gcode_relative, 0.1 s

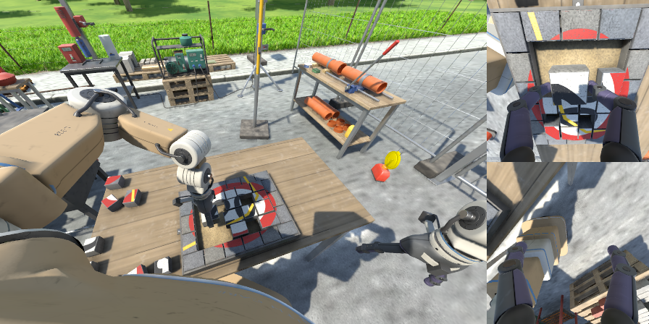R 308 -298 1006, 0 0 -100, -14 -99 0, 126, tips 0 -74 146, 0 74 147. L 295 234 924, 0 0 -100, 78 62 0, 52, tips 0 37 146, 0 -32 146. Base. Camera 92 27 1484, 64 24 -73, 35 -94 0

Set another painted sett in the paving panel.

T2 G91 G1 X1.2 Y-4.4 Z-2.9 A-0.1 B-0.1 C-0.2 S37.2
T2 M100 (index) 0.0 -1.2 0.1
